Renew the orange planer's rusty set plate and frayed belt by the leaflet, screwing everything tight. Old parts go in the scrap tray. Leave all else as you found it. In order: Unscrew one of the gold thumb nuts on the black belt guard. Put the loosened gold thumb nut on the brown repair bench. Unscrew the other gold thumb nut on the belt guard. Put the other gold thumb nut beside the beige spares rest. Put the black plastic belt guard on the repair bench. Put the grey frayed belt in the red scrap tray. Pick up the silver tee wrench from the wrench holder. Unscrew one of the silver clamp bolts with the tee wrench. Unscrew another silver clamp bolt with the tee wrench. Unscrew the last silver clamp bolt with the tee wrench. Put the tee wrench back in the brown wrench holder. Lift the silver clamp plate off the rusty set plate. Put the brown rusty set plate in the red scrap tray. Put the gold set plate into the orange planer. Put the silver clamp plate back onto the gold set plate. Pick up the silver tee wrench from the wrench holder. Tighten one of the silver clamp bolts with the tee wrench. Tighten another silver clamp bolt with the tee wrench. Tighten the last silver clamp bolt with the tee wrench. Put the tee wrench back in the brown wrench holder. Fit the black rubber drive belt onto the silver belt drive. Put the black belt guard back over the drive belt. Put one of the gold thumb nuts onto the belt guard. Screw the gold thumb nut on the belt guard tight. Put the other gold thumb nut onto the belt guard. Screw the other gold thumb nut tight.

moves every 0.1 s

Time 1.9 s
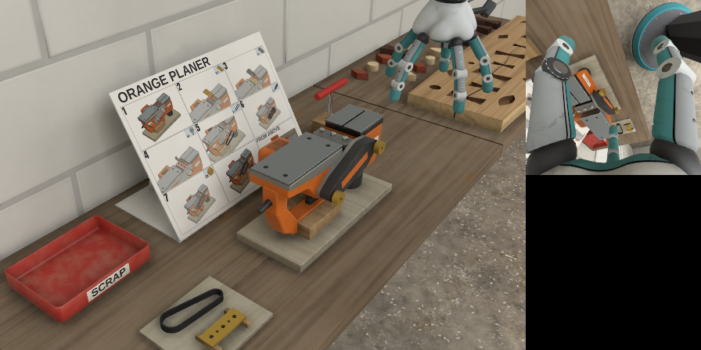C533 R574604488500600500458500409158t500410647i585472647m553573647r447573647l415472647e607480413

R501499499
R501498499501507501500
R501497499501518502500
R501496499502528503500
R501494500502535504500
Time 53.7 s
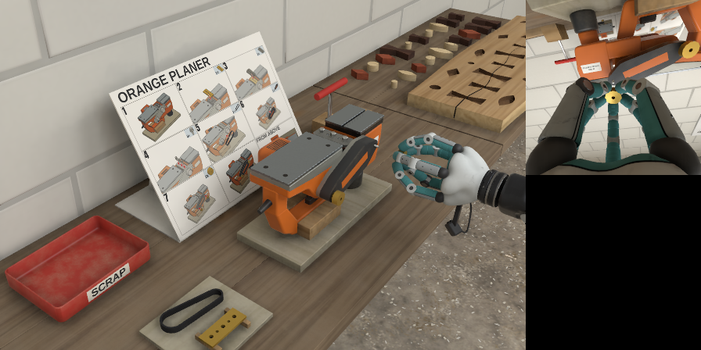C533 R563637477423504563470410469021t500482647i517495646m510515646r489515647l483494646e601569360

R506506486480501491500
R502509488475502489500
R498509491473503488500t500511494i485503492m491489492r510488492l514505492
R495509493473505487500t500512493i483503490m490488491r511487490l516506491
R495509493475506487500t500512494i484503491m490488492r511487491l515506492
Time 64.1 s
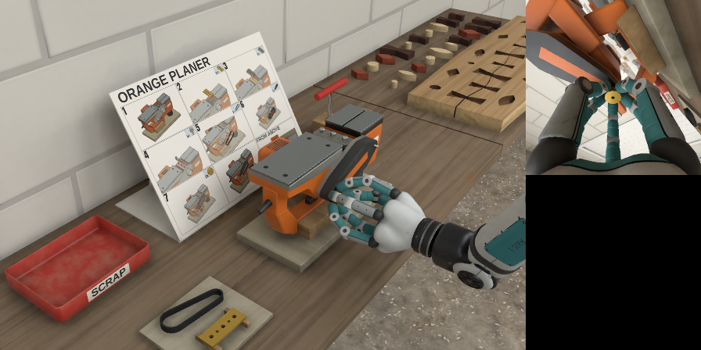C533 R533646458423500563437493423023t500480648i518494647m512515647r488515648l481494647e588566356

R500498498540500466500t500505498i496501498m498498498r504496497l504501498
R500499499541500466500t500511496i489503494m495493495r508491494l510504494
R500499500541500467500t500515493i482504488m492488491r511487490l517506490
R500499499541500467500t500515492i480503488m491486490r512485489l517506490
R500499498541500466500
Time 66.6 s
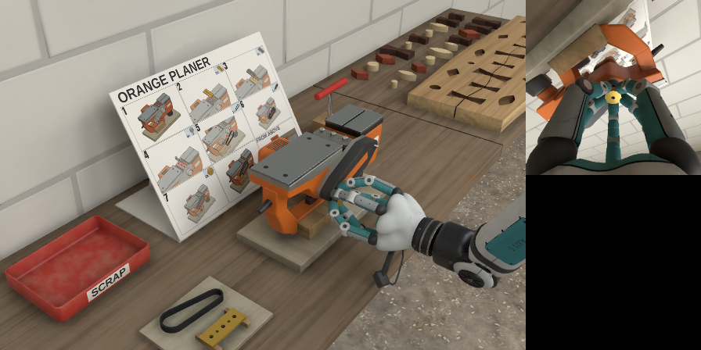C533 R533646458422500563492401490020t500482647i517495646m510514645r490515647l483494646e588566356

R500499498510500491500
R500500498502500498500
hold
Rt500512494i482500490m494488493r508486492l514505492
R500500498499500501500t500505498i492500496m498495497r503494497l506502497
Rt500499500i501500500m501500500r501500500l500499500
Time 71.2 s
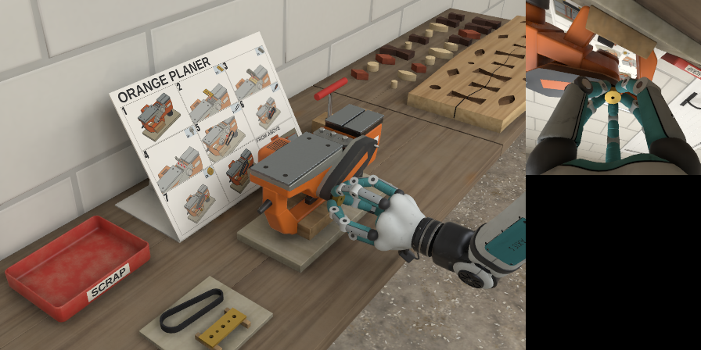C533 R532646458423501563444454432023t500480647i518494647m511515647r488516647l480493647e588566356

R500499498529500476500t500500499i495501500m499499499r501499499l504502500
R500499499537500470500t500505498i495501498m496495497r504496497l504502498
R500499499540500467500t500510495i489503493m492489493r508490493l511504494
R500498499541500466500t500515493i483505489m489484489r511485490l517506490
R500498498541500466500t500514492i483505489r512485489l517506489
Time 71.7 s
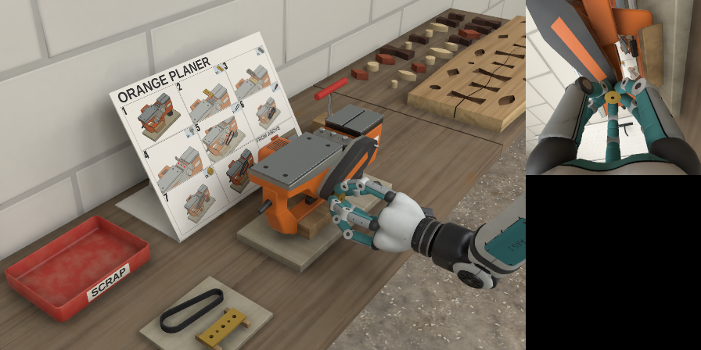C533 R532646458423500564442541430020t500481647i517495646m510514647r489514646l482494646e588566356

R500498498541499467500m489485489
R500498498541499467500r511486490l516505490
R501499498541500466500m488486489
R500498498541500466500
R500498497541500466500
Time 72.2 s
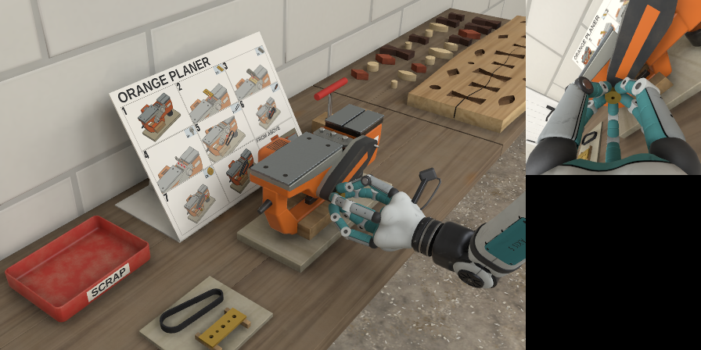C533 R533646458423500563490599486020t500482646i517495646m511514647r489514646l483494646e588566356

R500499497541500467500
R500499497541500467500l516503491
R500499497541499466500
R500499497541499466500
R500499497541500466500
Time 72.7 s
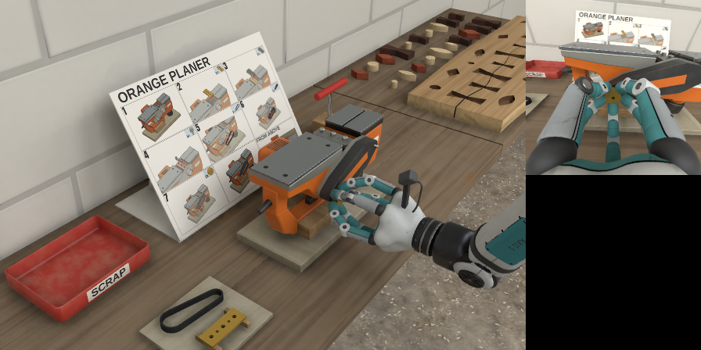C533 R533646458423500563546569556020t500482646i517495646m510514647r489514646l483494646e588566356

R500499497541500466500
R500499497541500466500
R500499497541500466500
R500500497540500466500
R500500498540499466500
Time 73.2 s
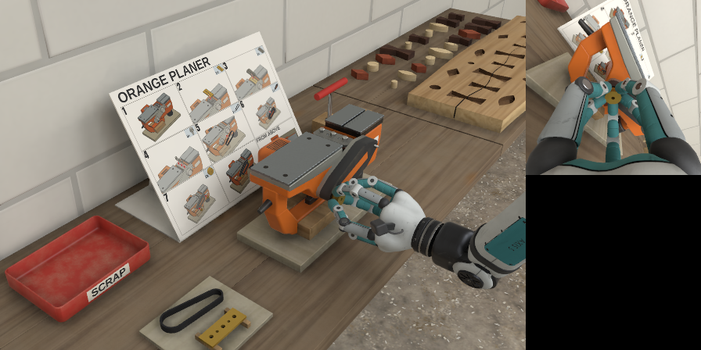C533 R533646458423500564562479575020t500482646i517496646m510514647r489514646l483494646e588566356

R500500498541499466500
R501500498541500466500i483503490m489484489r513487490l515505491
R501500498541500466500
R501500498540500466500
R501500498540500466500
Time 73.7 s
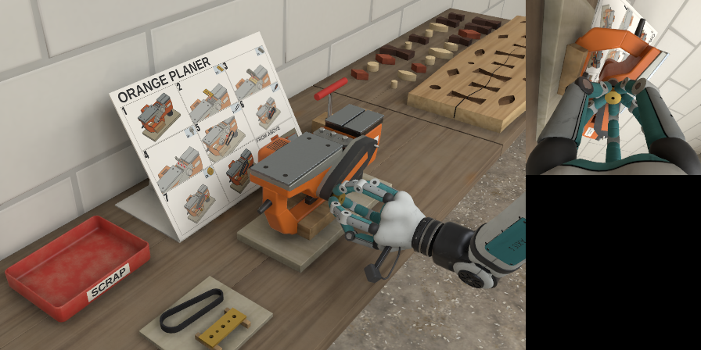C533 R532646458423500563529411535020t500482646i516495646m511514647r489515646l482495646e588566356

R501500498539500468500
R501499498536500470500
R501499498524500480500i484505490m487486489r511485490l517503491
R501499498510500492500
hold
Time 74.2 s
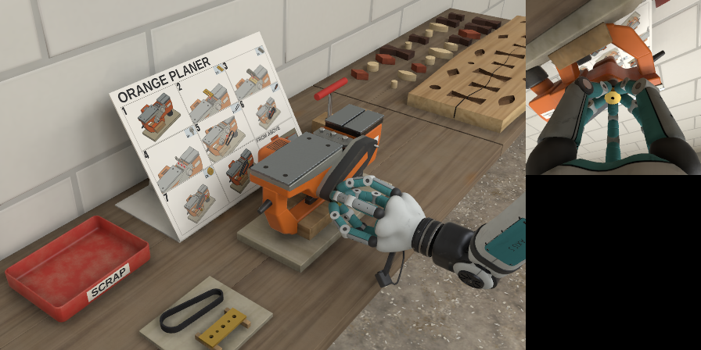C533 R532646458423500563488402486020t500482646i516495646m510514647r489515646l482494646e588566356

R501499498500500500500
Rt500511494i486504492m490487491r510488491l515503492
Rt500505498i494502497m496495497r505495497l506501497
R501499498498500501500t500499500i501500500m501500500r501500500l500501500
R501499499498500502500m500501500r500501500l499500500
R501499499497500502500m500501500
R500499499492500506500t500500499i500500499m500501499r499500499l500499499
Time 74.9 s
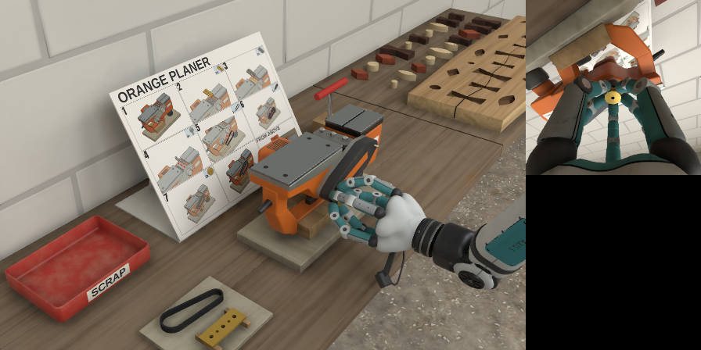C533 R533646458423500563490401488024t500480647i518494646m511516647r488517647l480494647e588566356

R500499499486500512500t500498499i502499499m501501499r499501499l498499499
R500499499478500519500t500497499i503499499m502502499r498502499l497498499
R501499499470500525500t500498500i503499500m501502500r498502500
R501499499464500530500l499500500
R501499499461500533500m501502501l501500501
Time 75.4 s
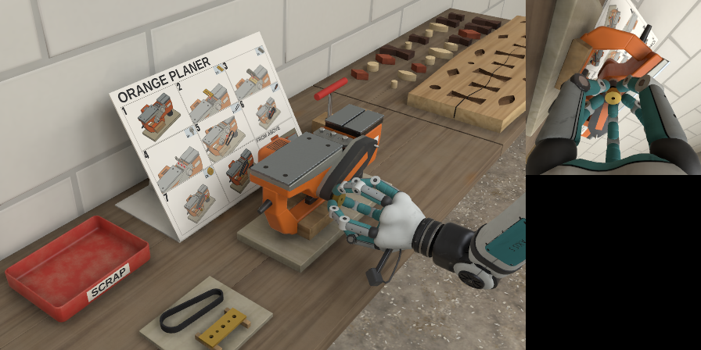C533 R533646458423500563526409533029t500477646i521493645m513518646r486518646l477493645e588566356

R500499499459500534500i501500501
R500498499459500534500t500499500m501501500
R501498499459500534500
R501499499459500534500i501500500r501500500l499500500
R501499499459500534500l499500500
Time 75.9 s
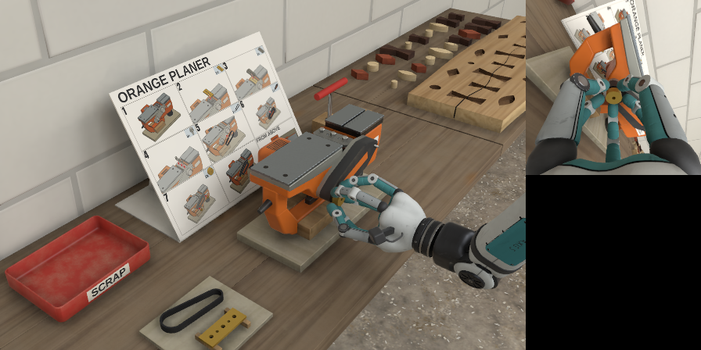C533 R533646458423500563563485577031t500477646i522493646m514519647r486519646l478493646e588566356

R500499499459500535500
R500499499459500535500
R500499499459500534500
R501498499459500534500
R501499499459500534500
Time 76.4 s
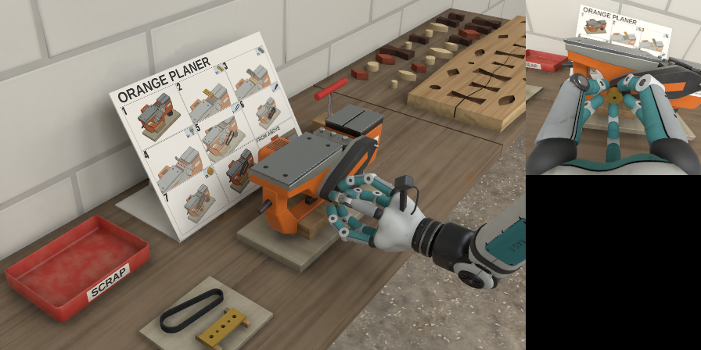C533 R532646458422500563542575552031t500476646i522493646m514519647r487519646l477493646e588566356

R501499499459500534500
R500499499459500535500
R500498499458500535500
R500499499458500534500
R501498499459500534500
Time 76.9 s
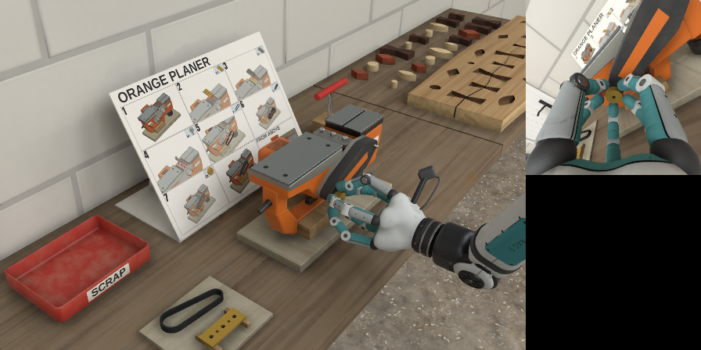C533 R532646458422500563483596479031t500476646i522493646m514519647r487519646l477493646e588566356

R501499499459500534500
R501499499459500534500
R500499499459500534500
R500499499459500534500
R500499499459500534500
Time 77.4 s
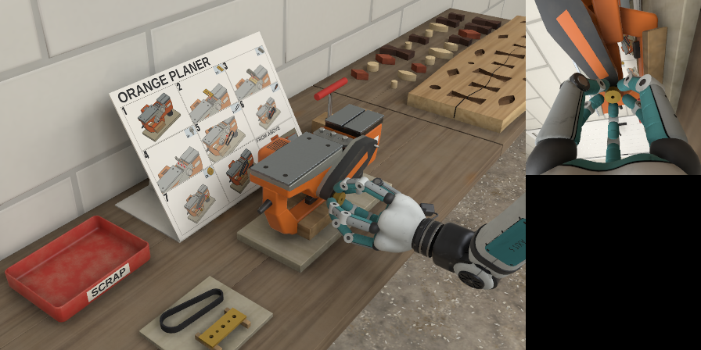C533 R532646458422500563440531426031t500476646i522493646m514519647r487519646l477493646e588566356

R501499499458500534500
R501499499460500533500
R501498499464500530500
R500499499475500520500
R500499499489500509500
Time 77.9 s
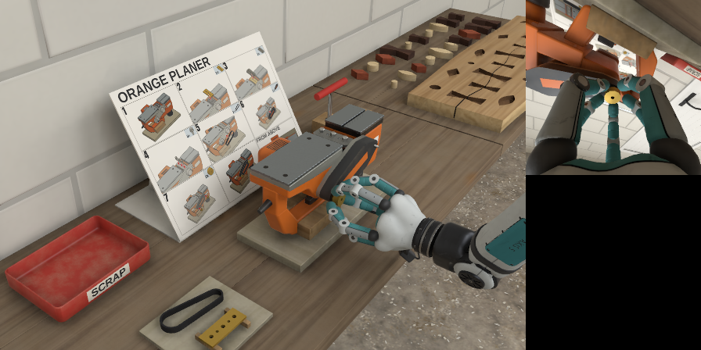C533 R533646458422500563446449434031t500476646i522493646m514519647r487519646l477493646e588566356

hold
hold
R501498499501500499500
R501498499502500499500t500503500i497501500m498497500r502497500l504501500
R501499499502500498500t500504500i496501500m497496500r503496500
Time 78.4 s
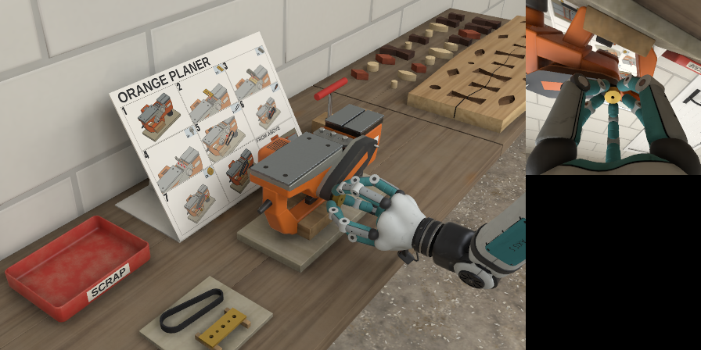C533 R533646458423500563446448434028t500478646i521494646m513518647r487517647l479493647e588566356

R500499499505500496500m497496500l505502500
R500498499516500487500t500504500i496501500m497496500r503496500l505502500
R500499499529500477500t500499500i496501500m497496500r502498500l500500499
R500499499537500470500t500501500i500499500m499498499r501499499l502501499
R500499499540500467500t500505498i494502497m496493496r505494496l509503496
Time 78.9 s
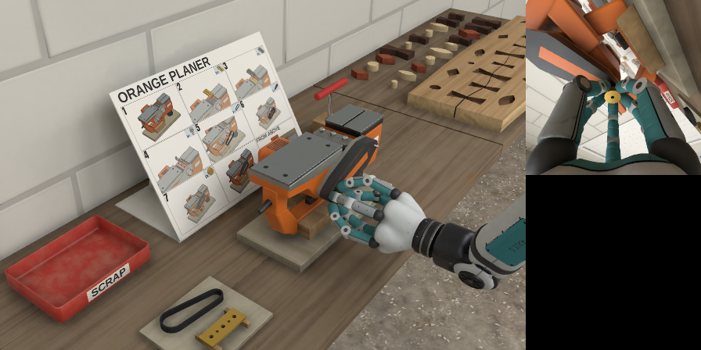C533 R533646458422500563437503423023t500479647i519494647m510515647r489515647l481493647e588566356

R501499499541500466500t500511495i487504493m492488492r509488492l516505492
R501499499541500466500t500514492i482506489m489484488r511485489l519506489
R501499499541500467500t500513493i483505490
R501498498541500467500m490485489
R501498498541500466500r510486490
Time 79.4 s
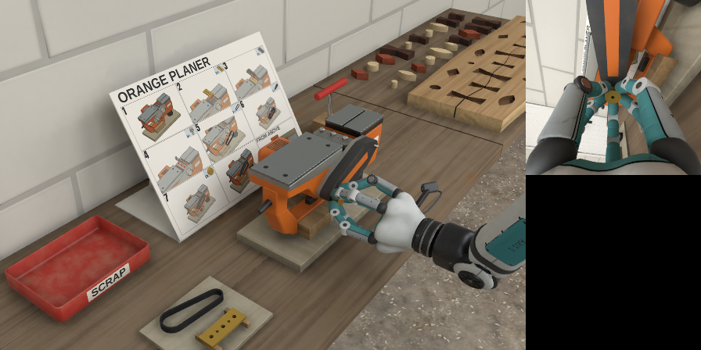C533 R533646458422500563466584458020t500481646i517494646m509514646r490514646l483495646e588566356

R501498498541500466500
R501498498541500467500
R500498498541500467500
R500498498541500466500
R500498498541500466500
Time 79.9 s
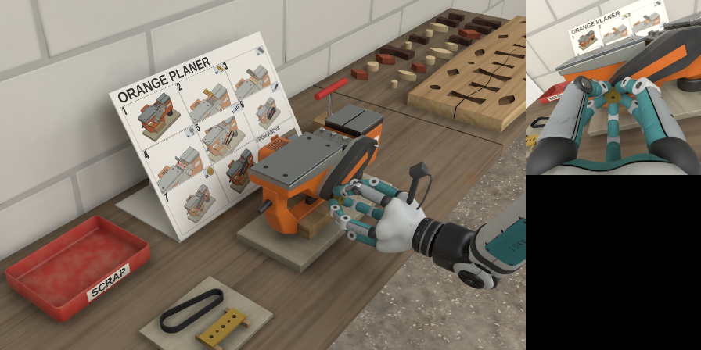C533 R533646458423500564526592531020t500481646i517494646m509515646r490514646l483495646e588566356

R500498497541500466500m491484489l517504490
R500498497541500466500
R500498497541499466500
R500499497541499466500
R500499497541500466500
